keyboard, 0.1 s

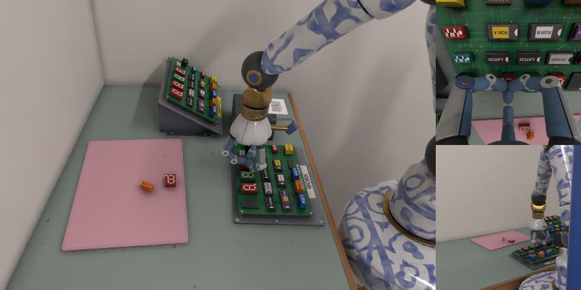R 99 567 628, -1 100 1, -49 0 -87, 2, tips 0 -10 128, 8 4 127, -7 4 128. Base. Camera 594, 4 63 78, 100 -6 0

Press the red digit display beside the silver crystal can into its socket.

> r9 z5 thumb 0 -2 1 index 4 2 2 middle -4 2 2
